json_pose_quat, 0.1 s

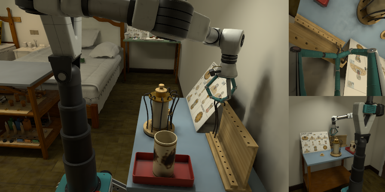R 669 -35 187, 1 0 -100, 3 100 0, 1, tips 0 -6 163, 5 5 165, -4 5 165. Base. Camera 338 -847 601, 0 91 -42, 100 2 2
{"arm": {"position": [0.669, -0.035, 0.187], "rotation": [0.004, 0.017, 1.000, 0.000], "gripper": 0.001, "thumb": [0.000, -0.006, 0.163], "index": [0.005, 0.005, 0.165], "middle": [-0.004, 0.005, 0.165]}, "base": [0.000, 0.000, 0.000]}

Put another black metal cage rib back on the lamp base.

{"arm": {"position": [0.669, -0.034, 0.189], "gripper": 0.021, "thumb": [0.000, 0.012, 0.151], "index": [-0.016, -0.010, 0.147], "middle": [0.017, -0.010, 0.148]}}
